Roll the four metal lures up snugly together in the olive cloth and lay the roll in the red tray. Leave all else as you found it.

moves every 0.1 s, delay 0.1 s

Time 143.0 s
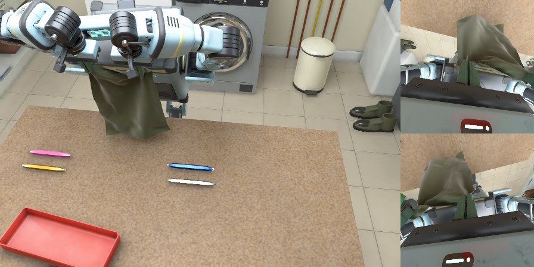C545 R411674492505592539401500512002e349650513 L449675488505591541401500512002e514651494

hold
hold
hold
hold
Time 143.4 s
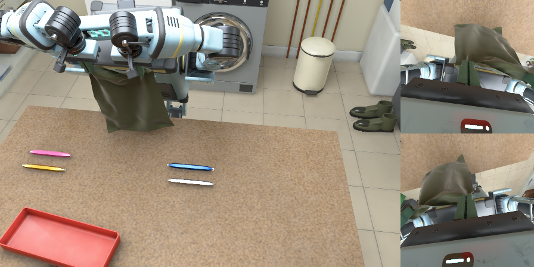C545 R411674492505592539401500512002e349650513 L449675488505591541401500512002e514651494

hold
hold
hold
hold
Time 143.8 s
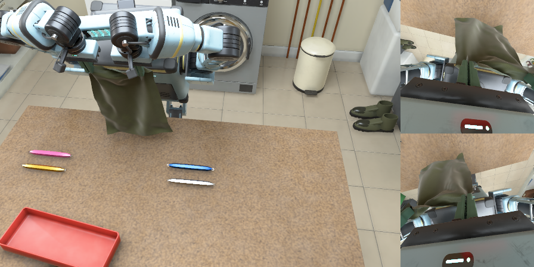C545 R411674492505592539401500512002e349650513 L449675488505591541401500512002e514651494

hold
hold
hold
hold
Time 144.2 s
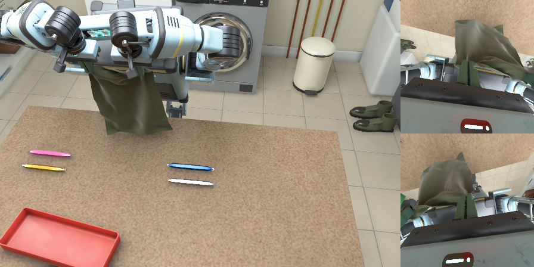C545 R411674492505592539401500512002e349650513 L449675488505591541401500512002e514651494

hold
hold
hold
hold
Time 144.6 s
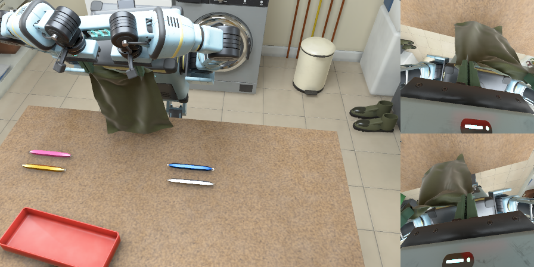C545 R411674492505592539401500512002e349650513 L449675488505591541401500512002e514651494

hold
hold
hold
hold
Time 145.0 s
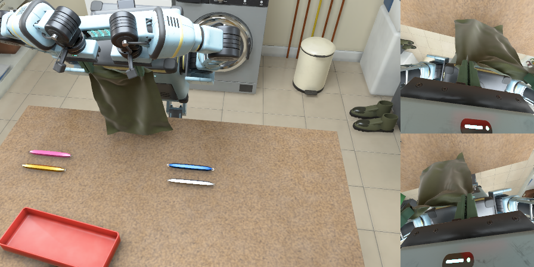C545 R411674492505592539401500512002e349650513 L449675488505591541401500512002e514651494

hold
hold
hold
hold
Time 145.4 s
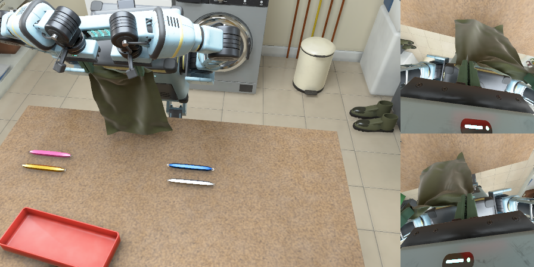C545 R411674492505592539401500512002e349650513 L449675488505591541401500512002e514651494

hold
hold
hold
hold
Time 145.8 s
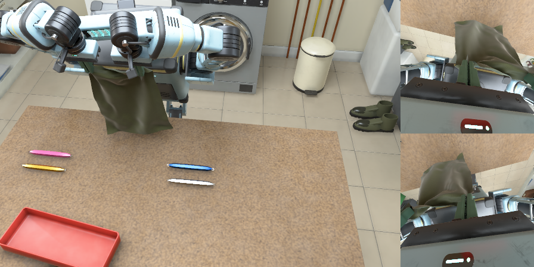C545 R411674492505592539401500512002e349650513 L449675488505591541401500512002e514651494

hold
R497503504502500500500e494506497 L498505504501500500500
R493506509504500499500e489510495 L497509507503500500500e502508493
R491507510505500499500e486513495 L496511508504500500500e501514489
R491507510504500499500e487511497 L496511509504500499500e500516487
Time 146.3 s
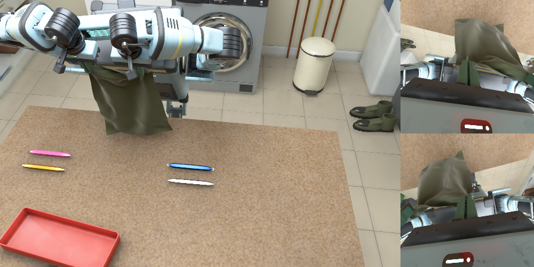C545 R409676495505590542401500512002e345654512 L448677490505590543401500512002e515654491

R492507510504499500500e488512496 L496511510504500499500e499517487
R492507511504500500500e488513495 L496511510504500500500e499517487
R492507510505500500500 L496512509504500500500e499517488
R491508508504500499500e489513497 L496512507504500499500e499513491
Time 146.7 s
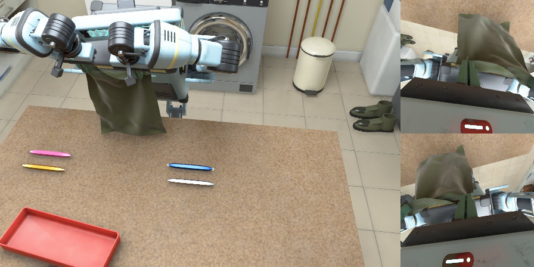C545 R406679499506588548401500512002e340659510 L446682495506587548401500512002e514661486

R492510502501500500500e491514495 L496512501502500500500
R493512494498500500500 L496513493499500500500
R495515486495500501500 L496514482495500501500
R496517479493500501500 L496514474492500501500
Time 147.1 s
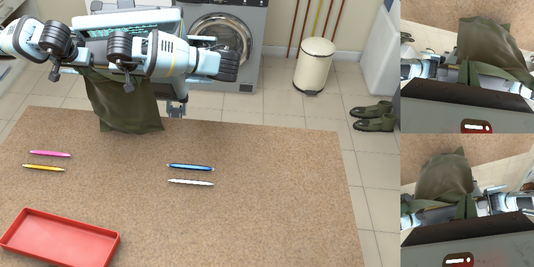C545 R402683499506588548401500512002e337664509 L445688494506587549401500512002e513665484

R496519474490500501500 L496516469490500501500e497503498
R496522471489500501500 L496518466489500501500e497503498
R496524470488500502500 L496519465488500501500e498504498
R496525469488500502500e499501500 L496520464488500502500e498501499
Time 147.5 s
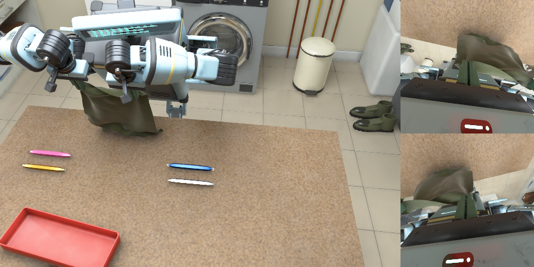C545 R401692487505594535401500512002e336667507 L443695480504593536401500512002e512667483

R496526470488500502500e498501500 L496523466489500501500e499502499
R496527471489500501500e498506498 L496524467489500501500e499505497
R496529472491500501500e498511495 L496527469490500501500e499509495
R497529474492500501500e498512495 L497528470491499501500e499511494
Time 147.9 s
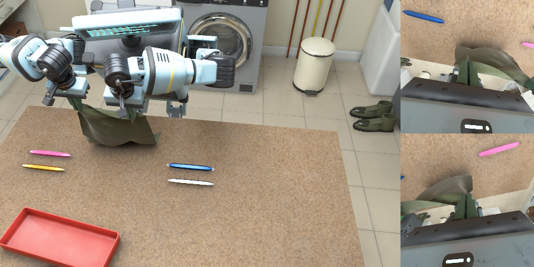C545 R399704475502598519401500512002e336670506 L441705465503598520401500512002e511669481

R497529475492500501500e498511495 L497528471492500501500e499511495
R497528476492500501500e499511495 L497528472492500501500
R497524480493500501500 L497523476493500501500
R498519484495500501500 L498518482495500501500
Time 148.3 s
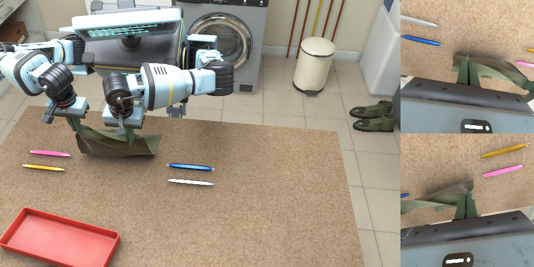C545 R398716464501600508401500512002e335674503 L440717453501600509401500512002e510674479

R499510491497500500500 L499509490
hold
L500500500499500500500
hold
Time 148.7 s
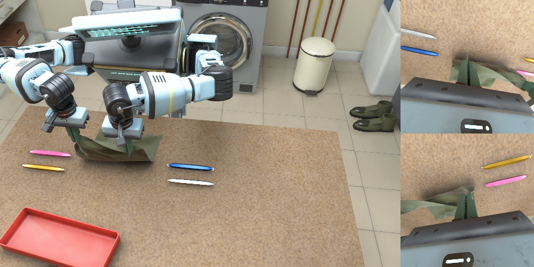C545 R398720461501600505401500512002e335676503 L439720449500600506401500512002e510675478

R500500500
hold
hold
R499508494499500501500 L500506494
R498516486 L499514486499500500500
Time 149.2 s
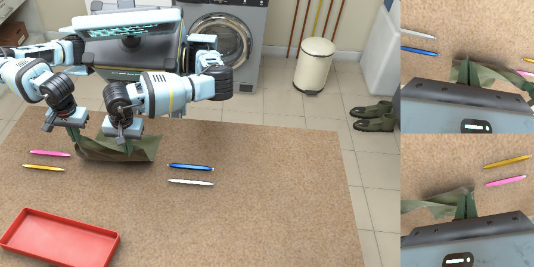C545 R398720460501600504401500512002e335676503 L439720449500600505401500512002e510676478

R497522481499499500500 L498522480498500500500
R497524479498500500500e504510494 L498525477
R497525478e506510493 L498526476498500500500e491513495
R497525477498500501500e507512492 L498525476e489511496
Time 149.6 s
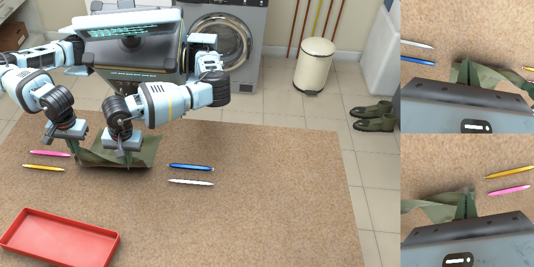C545 R397730452500600503401500512002e337681499 L438730440500600503401500512002e506681476

R497525477e508513492 L498525475498500500500
R497524478498500500500 L499525476498499500500
R497522480498500500500 L499522479
R497520481 L499519481499500500500
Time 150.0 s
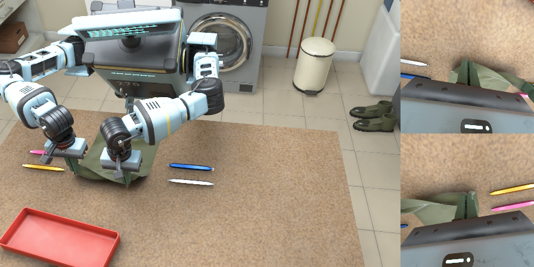C545 R396740443500600501401500512002e341687496 L438741430500600501401500512002e501687474

R496519483 L499518482
R497517483 L500517482
R497515484 L500516484
R497513485 L500513484
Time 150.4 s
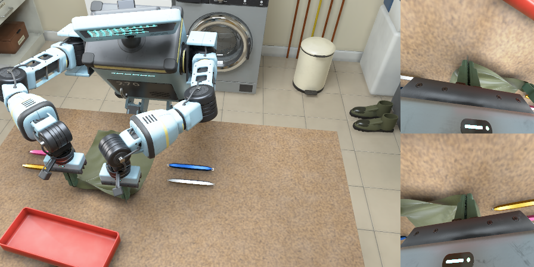C545 R395748435500600500401500512002e344692493 L437748422500600501401500512002e495693473

R497510486 L499510486
R497507489 L500506488
R498504494 L500503493
hold
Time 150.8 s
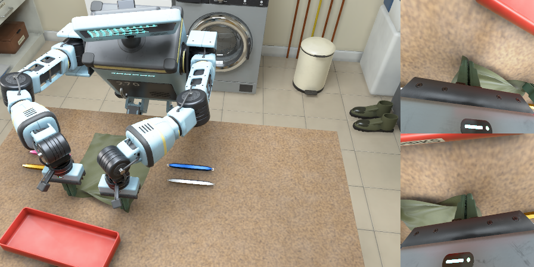C545 R394752430501600500401501512002e348695492 L436752417500600501401500512002e490696473

hold
R497501500500500501522 L504500499499500500538
R495501500e499495501 L507500498
R497500500e498496502 L508500498
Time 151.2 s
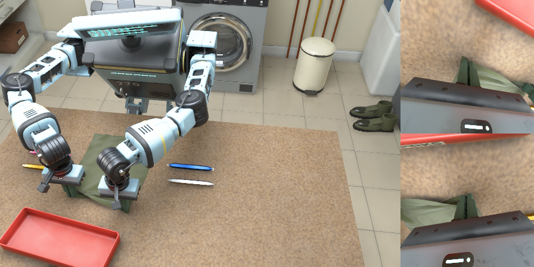C545 R394752430500600500401500512018e347694492 L437753417500600500401500512015e492696473

L507500500
L506501500
R500498499 L505499499
R497497496 L503500500
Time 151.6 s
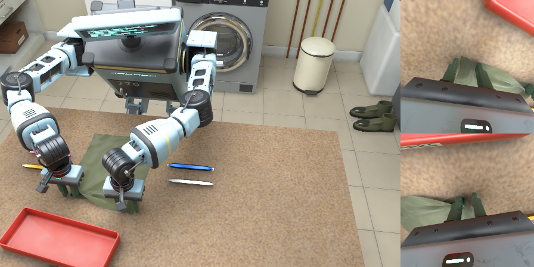C545 R393752430500600500401500512024e347694492 L440753416500600500401500512040e495696472

R495494493 L502500500
R495490493 L506498499
R497485495 L511495499e509494500
R499478498 L513492499e511491501
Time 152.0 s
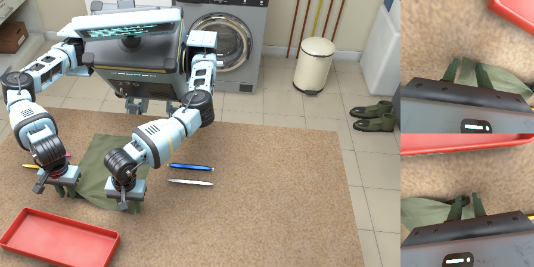C545 R391749427500600500401500512024e349693492 L442752416500600500401500512040e497695472

R501474501 L513489501
R501476502 L512481502
R501483502 L510474504
R500490501 L508475504
